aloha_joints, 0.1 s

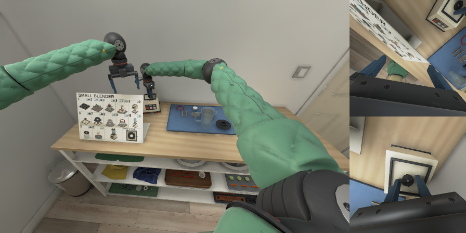R joints 98 27 -108 61 -77 80 114, 1021 -225 134, 0 0 -100, 99 15 0, 41. L joints 95 20 -79 90 -86 103 -109, 799 -57 320, 0 0 -100, 0 -100 0, 110. Torso joints 704. Base. Camera 148 -40 596, 71 -34 -62, -42 -91 0
[1.656, 0.348, -1.376, 1.572, -1.500, 1.791, -1.904, 1.00, 1.703, 0.466, -1.884, 1.062, -1.351, 1.397, 1.981, 0.37, 0.704, 0.000, 0.000, 0.000]

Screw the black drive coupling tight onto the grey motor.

[1.656, 0.349, -1.376, 1.572, -1.500, 1.791, -1.904, 1.00, 1.688, 0.468, -1.854, 1.058, -1.372, 1.414, 1.508, 0.37, 0.704, 0.000, 0.000, 0.000]
